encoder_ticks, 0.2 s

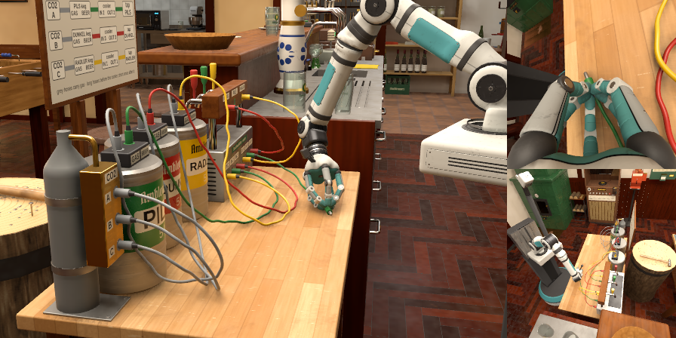R joints 0 52 103 35 66 19, 439 131 20, -51 53 -68, 48 -49 -73, 9, tips 0 -11 144, 8 -3 142, 10 8 144, -10 8 144, -8 -3 142. Torso joints 632. Base. Camera -279 1492 547, 56 -79 -27, -82 -58 0
2050,2641,3225,2448,2796,2259,9,0,-11,144,8,-3,142,10,8,144,-10,8,144,-8,-3,142,632,0,0,2048

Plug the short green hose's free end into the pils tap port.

2050,2641,3226,2448,2794,2259,0,0,-3,138,-3,1,134,-2,-4,134,2,-3,134,3,1,134,632,0,0,2048
